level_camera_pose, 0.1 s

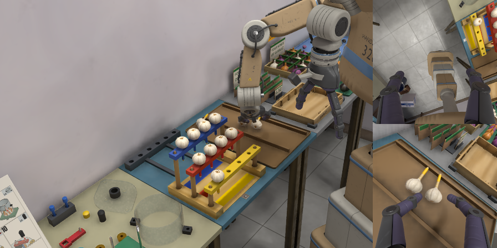R 204 935 1440, 19 73 65, 98 -18 -9, 51, tips 0 -34 146, 0 34 147. L 270 565 858, 0 100 0, -40 0 92, 126, tips 0 75 146, 0 -74 147. Base. Camera 994, -4 54 84, 100 8 0
R551734610519573565598482491051t500500500i500500500 L567641464500600500460500592126t500500500i500500500 B500500500

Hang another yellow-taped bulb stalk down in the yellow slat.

R551734610519574565598483492052t500499500i500501500 L567641465
